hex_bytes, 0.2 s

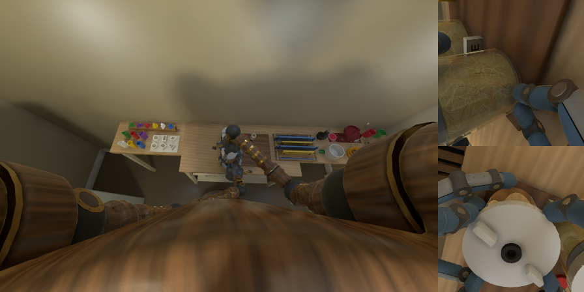R 72 973 382, -1 100 0, 44 0 90, 108, tips 0 -63 178, 64 -1 178, 1 65 178, -64 1 178. L 86 1088 322, -17 64 75, 79 54 -28, 97, tips 0 17 179, 100 0 179, 0 -100 179, -17 0 179. Camera 1131, 0 92 40, 100 0 0

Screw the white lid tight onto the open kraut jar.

7FF8017F880080080083180073A8289218118417F69218406DF7E88407D38396C480080080080C800800800800800800800800800800800800
